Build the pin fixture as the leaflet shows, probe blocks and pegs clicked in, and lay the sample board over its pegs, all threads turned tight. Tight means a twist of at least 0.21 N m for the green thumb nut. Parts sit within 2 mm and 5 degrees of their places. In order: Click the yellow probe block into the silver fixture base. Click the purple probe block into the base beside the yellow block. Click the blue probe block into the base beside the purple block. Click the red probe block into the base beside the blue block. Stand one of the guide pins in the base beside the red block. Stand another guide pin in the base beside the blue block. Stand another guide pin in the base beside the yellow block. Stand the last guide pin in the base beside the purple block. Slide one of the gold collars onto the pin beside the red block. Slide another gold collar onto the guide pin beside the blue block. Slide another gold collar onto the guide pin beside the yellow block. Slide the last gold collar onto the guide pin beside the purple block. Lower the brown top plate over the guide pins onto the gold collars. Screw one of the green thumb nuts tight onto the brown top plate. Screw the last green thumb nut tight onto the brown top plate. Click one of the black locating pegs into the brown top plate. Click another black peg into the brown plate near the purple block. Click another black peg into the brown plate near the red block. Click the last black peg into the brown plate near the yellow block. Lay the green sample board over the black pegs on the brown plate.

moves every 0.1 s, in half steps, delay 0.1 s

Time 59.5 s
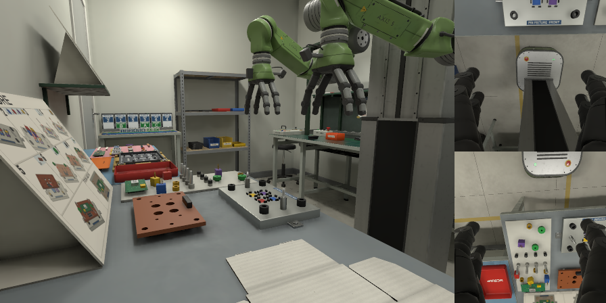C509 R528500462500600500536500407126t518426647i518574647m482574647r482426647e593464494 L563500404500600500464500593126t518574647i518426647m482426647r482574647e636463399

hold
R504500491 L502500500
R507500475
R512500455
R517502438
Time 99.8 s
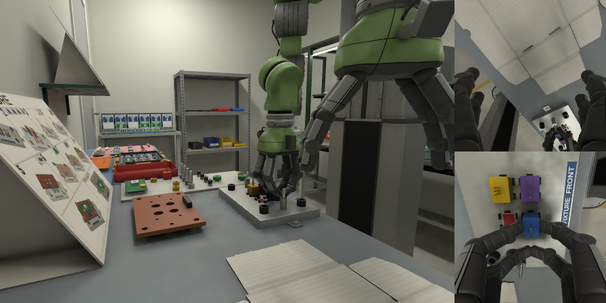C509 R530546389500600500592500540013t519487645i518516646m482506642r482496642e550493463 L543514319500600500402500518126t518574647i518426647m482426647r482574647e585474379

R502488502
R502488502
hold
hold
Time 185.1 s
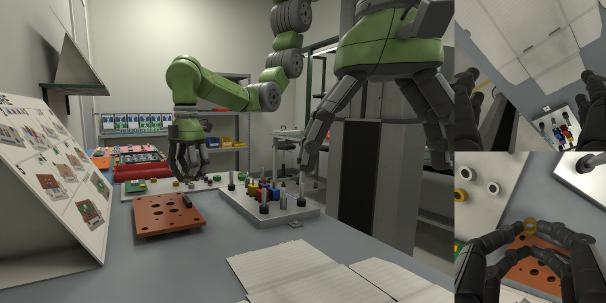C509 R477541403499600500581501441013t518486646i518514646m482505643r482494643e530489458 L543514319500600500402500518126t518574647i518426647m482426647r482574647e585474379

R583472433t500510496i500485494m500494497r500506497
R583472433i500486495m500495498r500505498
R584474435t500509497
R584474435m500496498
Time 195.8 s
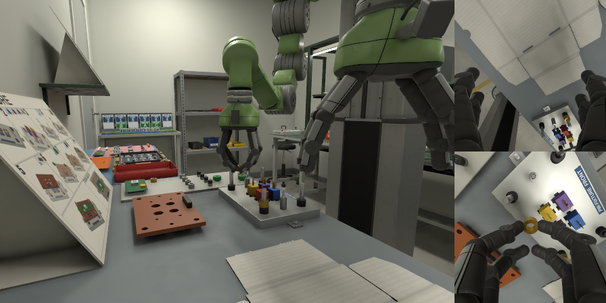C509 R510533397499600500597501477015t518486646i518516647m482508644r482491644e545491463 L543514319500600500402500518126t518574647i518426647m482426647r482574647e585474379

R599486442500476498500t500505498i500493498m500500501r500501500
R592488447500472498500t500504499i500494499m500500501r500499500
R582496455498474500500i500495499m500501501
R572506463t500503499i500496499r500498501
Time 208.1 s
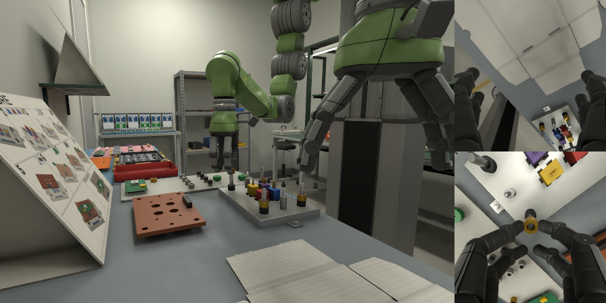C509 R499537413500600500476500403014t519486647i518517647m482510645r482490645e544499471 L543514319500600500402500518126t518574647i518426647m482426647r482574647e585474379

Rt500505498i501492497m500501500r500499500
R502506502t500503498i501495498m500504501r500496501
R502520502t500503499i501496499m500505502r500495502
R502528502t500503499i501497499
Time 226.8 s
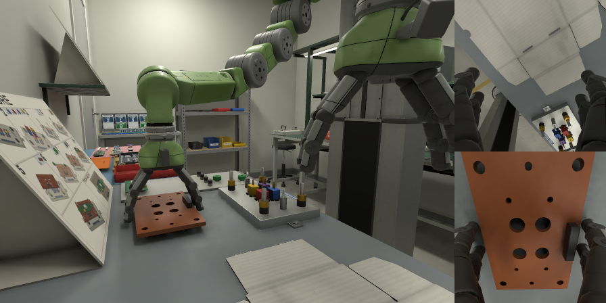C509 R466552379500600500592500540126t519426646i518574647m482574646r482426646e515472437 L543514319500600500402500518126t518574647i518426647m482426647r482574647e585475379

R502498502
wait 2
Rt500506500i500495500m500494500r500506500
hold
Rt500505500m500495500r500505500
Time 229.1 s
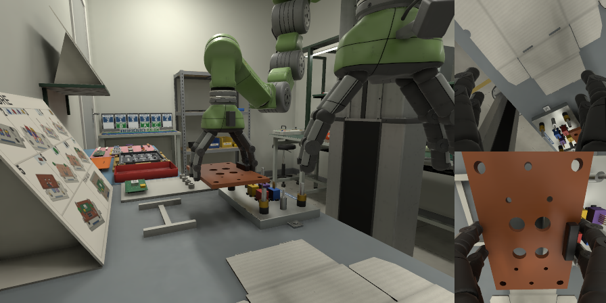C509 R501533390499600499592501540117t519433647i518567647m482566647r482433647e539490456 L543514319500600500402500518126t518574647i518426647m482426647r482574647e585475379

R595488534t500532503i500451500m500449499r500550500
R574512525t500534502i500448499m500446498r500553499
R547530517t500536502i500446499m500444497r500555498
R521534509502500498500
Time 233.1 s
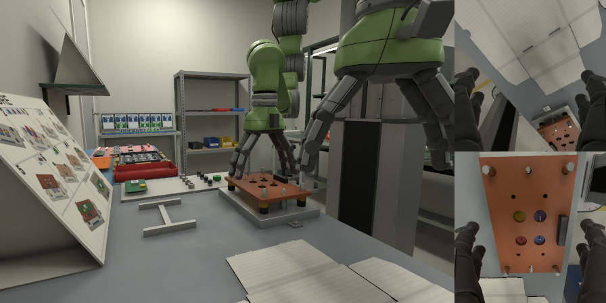C509 R522535397500600500592500539126t519425647i518574647m482574647r482426646e549495466 L543514319500600500402500518126t518574647i518426647m482426647r482574647e585475379

hold
hold
R498486516t500503500i500498500m500497500r500503500
R495474532500496500500t500509500i500492500m500491500r500509500
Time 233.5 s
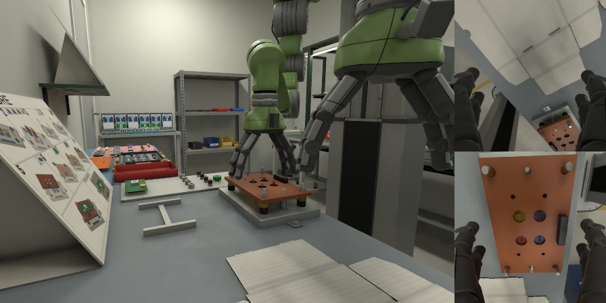C509 R522534398500600500592500539126t519426647i518573647m482573647r482427647e549495467 L543514319500600500402500518126t518574647i518426647m482426647r482574647e585475379

R491476541500480500500t500512500i500489500m500488500r500512500
R489488547500460500500t500510500i500490500m500489500r500512500
R488496553500440500500t500508500i500490500m500489500r500512500
R489498557500428500500t500506500i500490500m500489500r500512500
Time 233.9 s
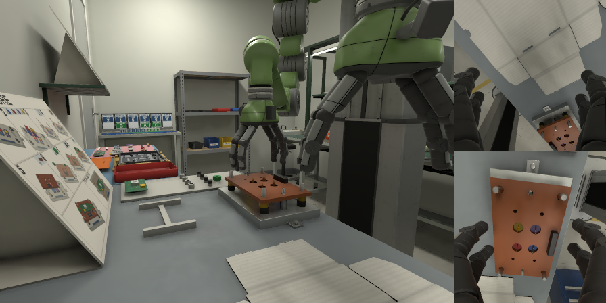C509 R520531406500600500583500556106t518439647i518561647m482560647r482440647e550493471 L543514319500600500402500518126t518574647i518426647m482426647r482574647e585475379

R487500569500422500500t500505500i500490500m500489500r500512500
R484502580500420500500t500506499i500490499m500489500r500512500
R483504586502418500500t500507499i500490499m500489500r500512500
R483506586502418502500t500508500i500489500m500489500r500512500
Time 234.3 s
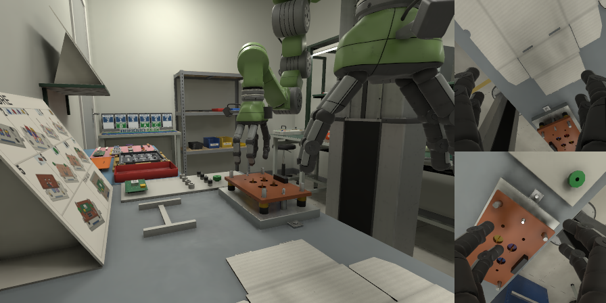C509 R517531420500600499541500591086t518447647i518549647m482547647r482455647e554492482 L543514319500600500402500518126t518574647i518426647m482426647r482574647e585475379

R482506580500418502500t500509500i500488500m500488500r500512500
R484508570500420500500t500509500i500488500m500488500r500512500
R489510559502424500500t500509500i500488500m500488500r500512500
R491518549502432500500t500509500i500488500m500488500r500512500
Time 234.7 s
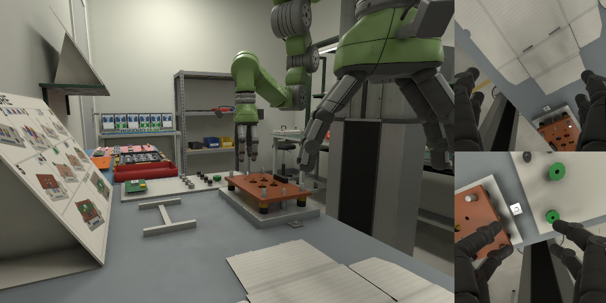C509 R513533436501600499484501599061t518458647i518535647m482533647r482469647e561489492 L543514319500600500402500518126t518574647i518426647m482426647r482574647e585475379

R492536545502458502500t500512500i500488500m500489500r500505500e526494520
R492552543t500512500i500495500m500494500r500505500e527502518
R495552530500498500500t500512500i500495500m500496500r500503500
R499540514500500500500t500503499i500494498m500494498r500506498
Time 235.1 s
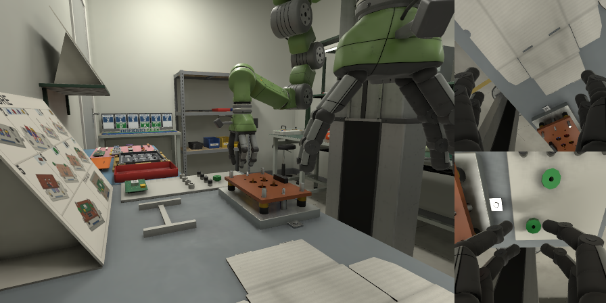C509 R512541445500600500460500592036t518472647i518524647m482522647r482478647e567487496 L543514319500600500402500518126t518574647i518426647m482426647r482574647e585475379

R501522504t500513495i500476491m500477491r500522491
Rt500504500i500498500m500499500r500500501
Rt500511498i500489497m500488496r500512496
Rt500498502i500510504m500512504r500489504
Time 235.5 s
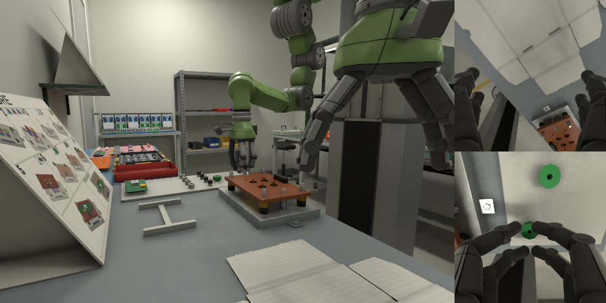C509 R511545445500600500460500592014t518482645i518512644m482511644r482488644e568489497 L543514319500600500402500518126t518574647i518426647m482426647r482574647e585475379

hold
Ri500509503
hold
hold
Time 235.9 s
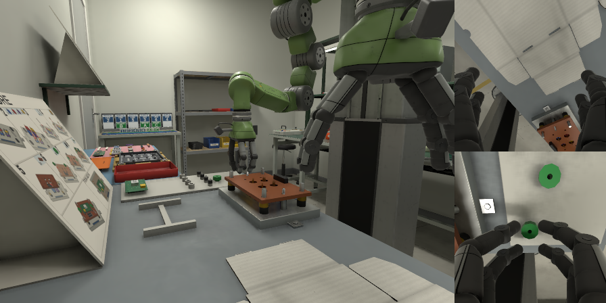C509 R512545445500600500460500592022t518480646i518519646m482519646r482481646e568489497 L543514319500600500402500518126t518574647i518426647m482426647r482574647e585475379

R500512500
R502526500
R502532500
R502528502
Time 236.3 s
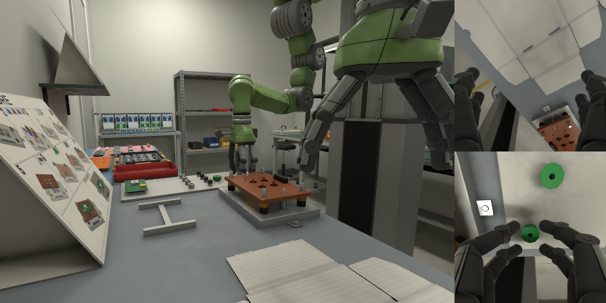C509 R512548445500600500460500592023t518480646i518519646m482520646r482480647e568490497 L543514319500600500402500518126t518574647i518426647m482426647r482574647e585475379

R502518502
hold
hold
hold
hold
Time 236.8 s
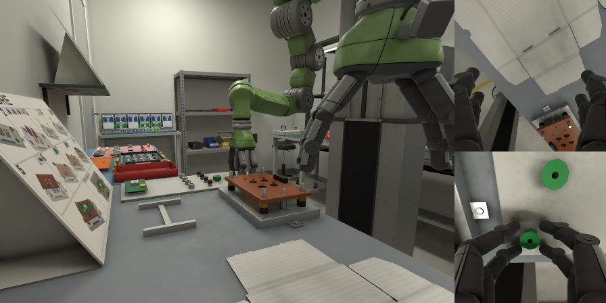C509 R512552445500600500460500592023t518480646i518519646m482520646r482480647e568491497 L543514319500600500402500518126t518574647i518426647m482426647r482574647e585475379

Rt500504500i500495500m500495500r500505500
hold
Rt500504500i500495500m500495500r500505500
Rt500504501i500495500m500495500r500505500
Rt500504500i500495500m500495500r500505500
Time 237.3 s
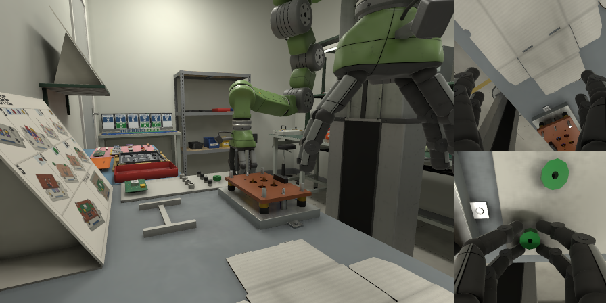C509 R512552445500600500460500592014t518484646i518515647m482515647r482485647e568491497 L543514319500600500402500518126t518574647i518426647m482426647r482574647e585475379

Rt500504500i500495500m500495500r500505500
Rt500505500i500495500m500495500r500505500
Ri500495500m500495500r500505500
Rt500505500i500497500m500495500r500501500
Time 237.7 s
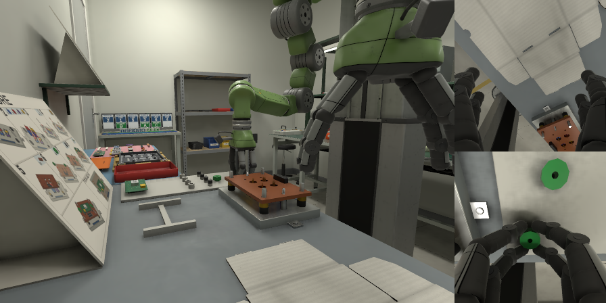C509 R512552445500600500460500592004t518490647i518509647m482510647r482490647e568491497 L543514319500600500402500518126t518574647i518426647m482426647r482574647e585475379

Rt500503499i500495498m500495498r500505498
Rt500507496i500488494m500488494r500513494
Rt500512493i500481490m500481490r500520490
R502488500i500482490m500482490r500518490
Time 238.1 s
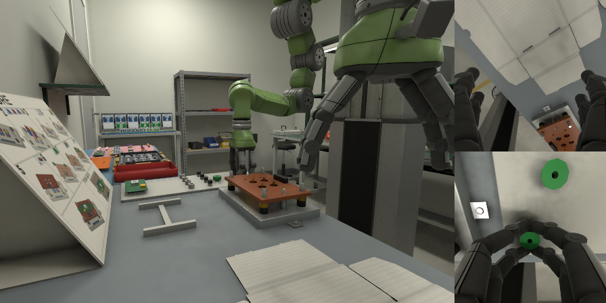C509 R512552445500600500460500592000t519493646i518505646m482506646r482494646e568491497 L543514319500600500402500518126t518574647i518426647m482426647r482574647e585475379

R502468498t500511495i500483491m500483491r500518491
R505446487
R511430470
R516434446500484500500
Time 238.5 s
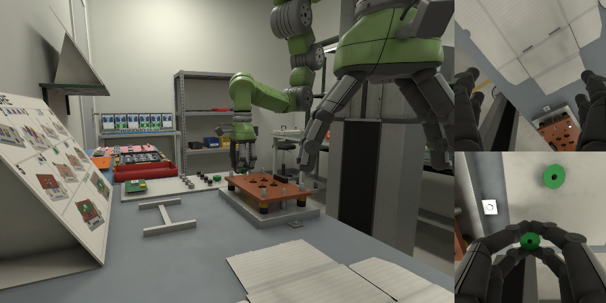C509 R512544443500600500460500592000t519494645i518505645m482505645r482494645e568489497 L543514319500600500402500518126t518574647i518426647m482426647r482574647e585475379

R521452427500456500500
R526470412500436500500
R531480398500434498500
R533486391500438498500
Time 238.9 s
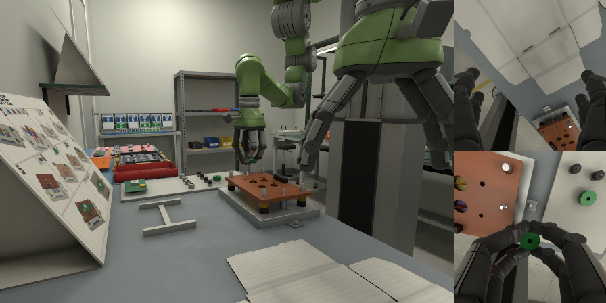C509 R517535428499600500433499574000t519494645i518505645m482505645r482494645e560486492 L543514319500600500402500518126t518574647i518426647m482426647r482574647e585475379

R534486387498438500500
R534486385496438499500
R534486385498440500500
R532488392498438500500
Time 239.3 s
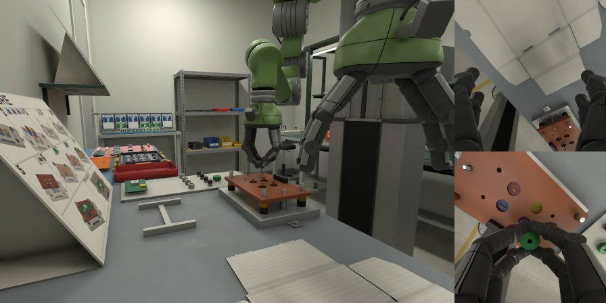C509 R523532404500600501408499539000t519494645i518505645m482505645r482494645e553484476 L543514319500600500402500518126t518574647i518426647m482426647r482574647e585475379

R528490402496432499500
R526498414496442499500
R521508425498462500500
R517518444498480500500
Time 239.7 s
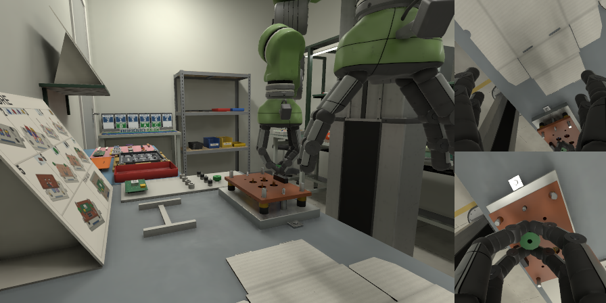C509 R529531384500600501400500498000t519494645i518505645m482505645r482494645e550480459 L543514319500600500402500518126t518574647i518426647m482426647r482574647e585475379

R509526469
R502524490
R500514502
hold
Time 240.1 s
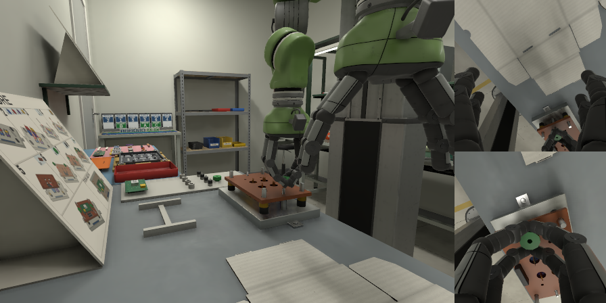C509 R531536377500600501400500492000t519494645i518505645m482505645r482494645e549480452 L543514319500600500402500518126t518574647i518426647m482426647r482574647e585475379

R501500504498500500500
hold
hold
R498500502
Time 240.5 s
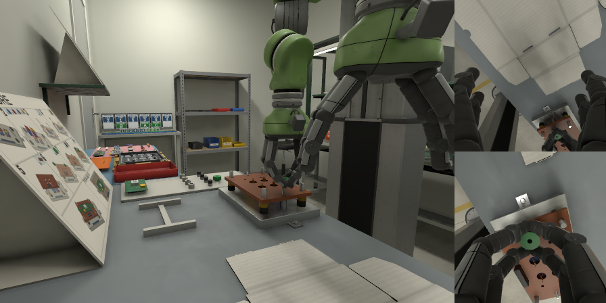C509 R531536378500600500400500492000t519494645i518505645m482505645r482494645e549480453 L543514319500600500402500518126t518574647i518426647m482426647r482574647e585475379

R497502503
R497506503
R500510502
R500512502
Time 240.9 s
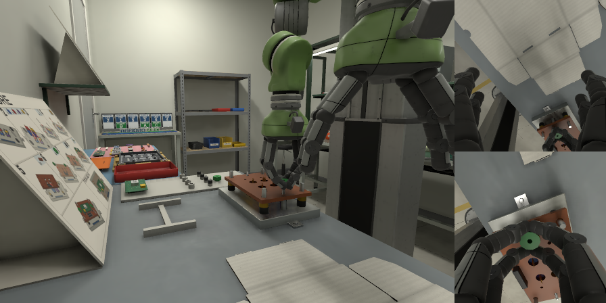C509 R530537378500600500400500492000t519494645i518505645m482505645r482494645e549480453 L543514319500600500402500518126t518574647i518426647m482426647r482574647e585475379

R502512502
R501512504
hold
Ri500486493
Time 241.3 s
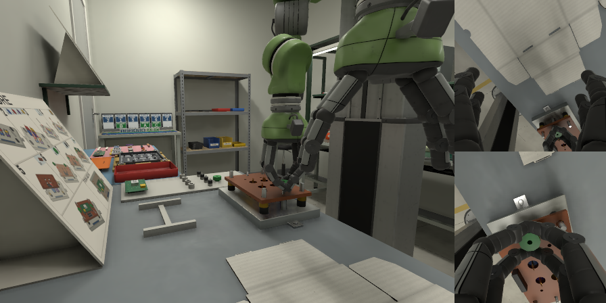C509 R530538377500600499400500492000t519496645i518502644m482503644r482497644e549481452 L543514319500600500402500518126t518574647i518426647m482426647r482574647e585475379

hold
R503506505
R503496505t499510495
R501484504
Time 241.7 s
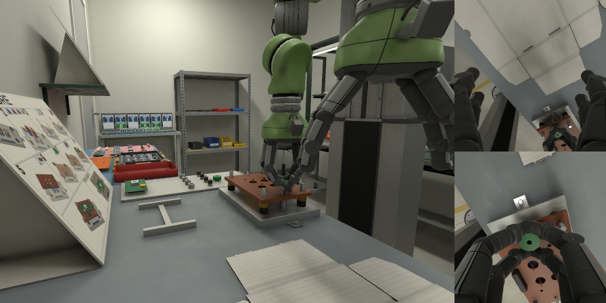C509 R530538377500600500400500493000t519495645i518501644m482504644r482498644e549481453 L543514319500600500402500518126t518574647i518426647m482426647r482574647e585475379

Rm500484492
hold
Rr500515492
Ri500486493
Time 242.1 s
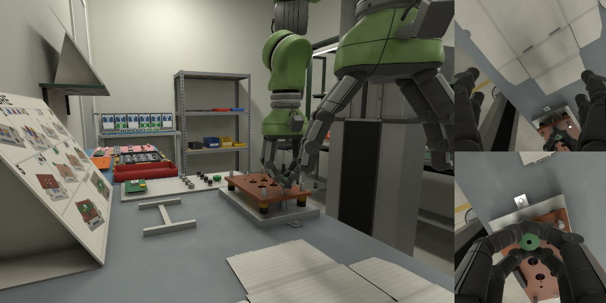C509 R530536378500600500400500492000t519495645i518501644m482503645r482498644e549480453 L543514319500600500402500518126t518574647i518426647m482426647r482574647e585475379

Rt499511495
hold
hold
Rt499512494i500486492m500483491r500516492
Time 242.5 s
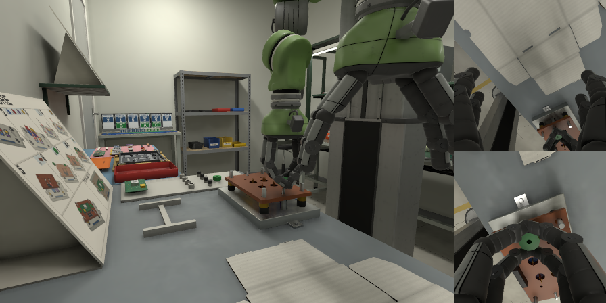C509 R530536378500600500400500492000t519495646i518501644m482504645r482498645e549480453 L543514319500600500402500518126t518574647i518426647m482426647r482574647e585475379

hold
hold
R502504502i500485492r500516491
R502510502
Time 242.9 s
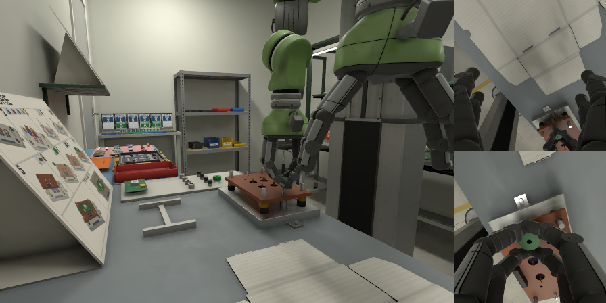C509 R530537378500600500400500493000t519495646i518501644m482504645r482498645e549480453 L543514319500600500402500518126t518574647i518426647m482426647r482574647e585475379

R502512502
R502512502
R501510504
hold
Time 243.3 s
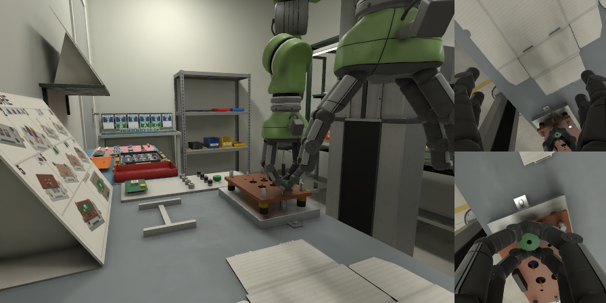C509 R530538377500600499400500492000t519494646i518500644m482504645r482498644e549481453 L543514319500600500402500518126t518574647i518426647m482426647r482574647e585475379

hold
R501496504
R501484506
hold
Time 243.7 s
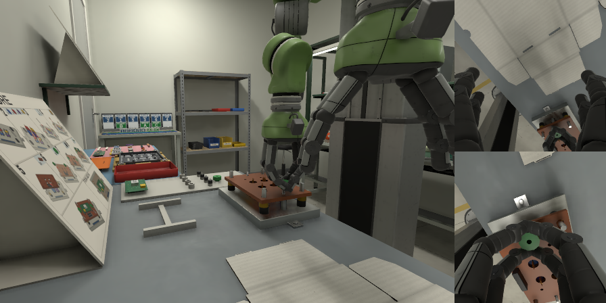C509 R530538378500600500400500492000t519494646i518500644m482504645r482498645e549481452 L543514319500600500402500518126t518574647i518426647m482426647r482574647e585475379

hold
hold
hold
hold
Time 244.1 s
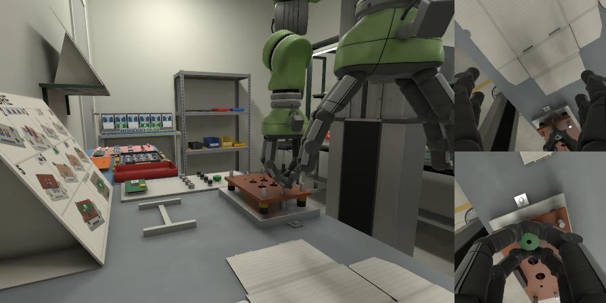C509 R530536378500600500400500492000t519494646i518500644m482504645r482498645e549480453 L543514319500600500402500518126t518574647i518426647m482426647r482574647e585475379

hold
hold
R500500500
R500502500
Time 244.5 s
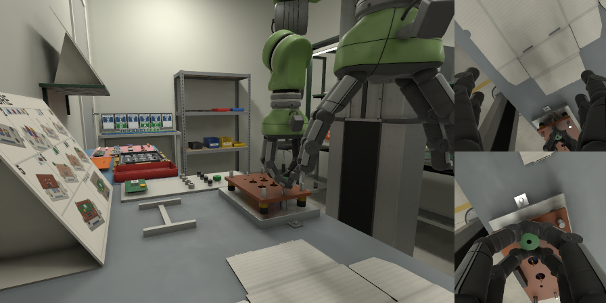C509 R530536378500600500400500492000t519494646i518500644m482504645r482498645e549480453 L543514319500600500402500518126t518574647i518426647m482426647r482574647e585475379

R500506502
R500510502
R500512502
R502512502
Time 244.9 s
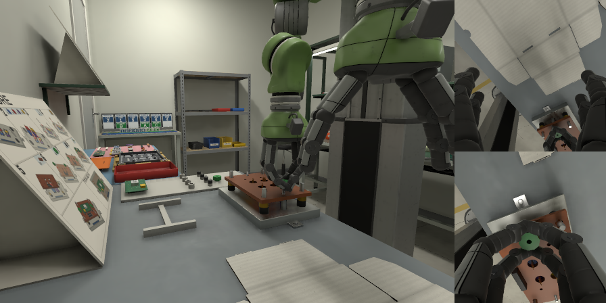C509 R530538377500600500400500492000t519494646i518500644m482504646r482498645e549480452 L543514319500600500402500518126t518574647i518426647m482426647r482574647e585475379

hold
hold
R501510504
hold
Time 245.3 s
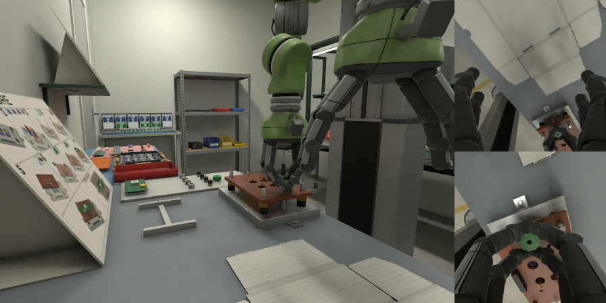C509 R530538377500600499400500492000t519494646i518500644m482505645r482499644e549481452 L543514319500600500402500518126t518574647i518426647m482426647r482574647e585475379

R501506504
R501496506
R501486506
R501486504
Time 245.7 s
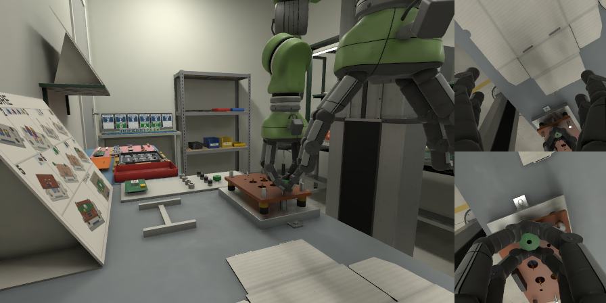C509 R530538378500600500400500492000t519493646i518500644m482505646r482499644e549481452 L543514319500600500402500518126t518574647i518426647m482426647r482574647e585475379

hold
hold
hold
hold
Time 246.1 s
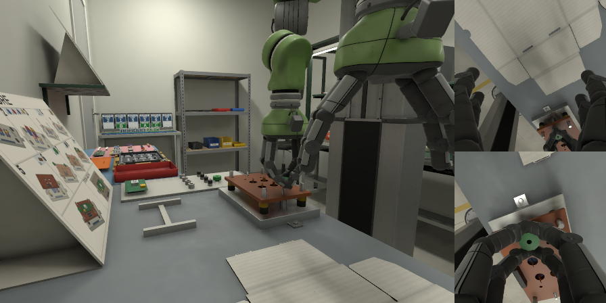C509 R530536378500600500400500492000t519493646i518500644m482505646r482499644e549480452 L543514319500600500402500518126t518574647i518426647m482426647r482574647e585475379

hold
Rt499514493
hold
hold
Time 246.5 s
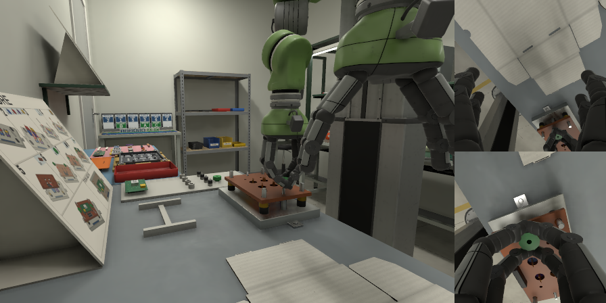C509 R530536378500600500400500492000t519493646i518500644m482505646r482499644e549480452 L543514319500600500402500518126t518574647i518426647m482426647r482574647e585475379

R502500502
R502502502
R503504503
R503504505
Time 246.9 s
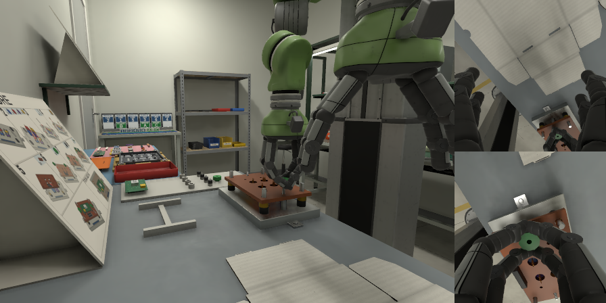C509 R530537378500600500400500493000t519493647i518500644m482505646r482499644e549480452 L543514319500600500402500518126t518574647i518426647m482426647r482574647e585475379

R501502504
Rm500481490
hold
hold
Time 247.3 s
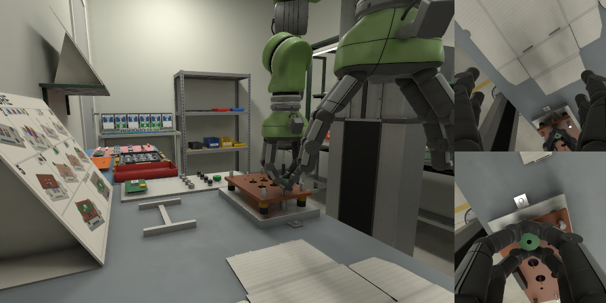C509 R530538378500600500400500492000t519493647i518500644m482505646r482499644e549480453 L543514319500600500402500518126t518574647i518426647m482426647r482574647e585475379

hold
R502500502
R502502502
R502502502
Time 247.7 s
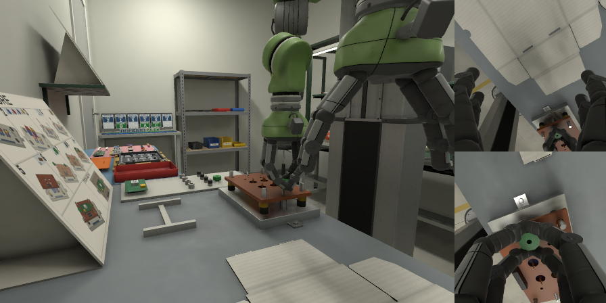C509 R530538378500600500400500492000t519493647i518500644m482505646r482499644e549481453 L543514319500600500402500518126t518574647i518426647m482426647r482574647e585475379

R502502502
R502502502
R502502502
hold
